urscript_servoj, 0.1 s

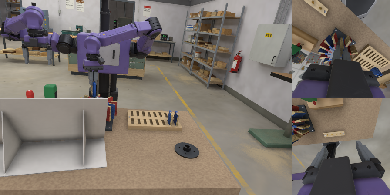R joints 147 80 58 125 -20 -132 94, 369 -318 289, 0 0 -100, 0 -100 0, 94. L joints 125 8 67 100 -33 -83 -58, 401 -51 200, 0 0 -100, -34 94 0, 11. Torso joints 782. Base. Camera 1401 19 515, -91 21 -36, 18 98 10
servoj([2.5714, 1.3944, 1.0092, 2.1853, -0.3493, -2.3019, 1.6323]) # right
rq_move(0) # right
servoj([2.1878, 0.1402, 1.1733, 1.7456, -0.5678, -1.4491, -1.0054]) # left
rq_move(225) # left
set_torso([0.782])
set_base([0.000, 0.000, 0.0000])

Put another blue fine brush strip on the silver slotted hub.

servoj([2.5711, 1.3950, 1.0089, 2.1847, -0.3498, -2.3022, 1.6314]) # right
servoj([2.1518, 0.1254, 1.1429, 1.7572, -0.6285, -1.3906, -1.0082]) # left
rq_move(255) # left
set_base([0.000, 0.000, -0.0001])
